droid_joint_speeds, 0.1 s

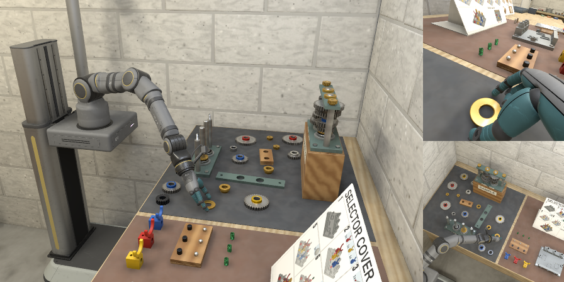R joints 15 70 -29 63 32 6 52, 631 -357 834, 57 6 -82, 10 -99 0, 39, tips 13 4 104, 13 74 106, 5 37 63. Torso joints 555. Base. Camera 842 -1286 1478, -19 89 -41, 98 21 0

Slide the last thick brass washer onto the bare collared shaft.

[0.00, 0.00, 0.00, 0.00, 0.00, 0.00, 0.00, 0.60, 0.000, 0.000, 0.000, 0.000, 0.000, 0.000, 0.000, 0.000, 0.000, 0.000, 0.000, 0.000, 0.00]
